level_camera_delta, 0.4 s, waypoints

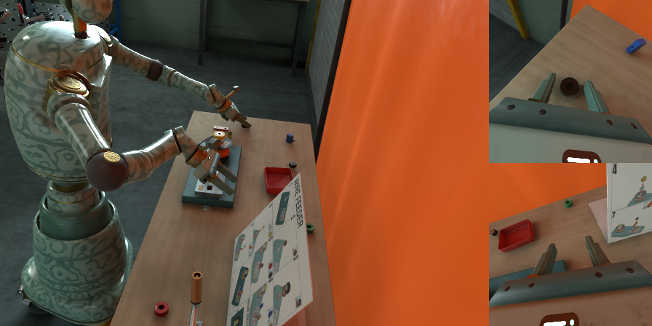R 32 762 1059, 80 59 -12, -15 0 -99, 56. L 88 864 1677, 74 63 22, 29 -1 -96, 56. Base. Camera 886, 5 54 84, 100 -9 0

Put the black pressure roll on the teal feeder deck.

R500500500 L500506500500500500500 B500500500
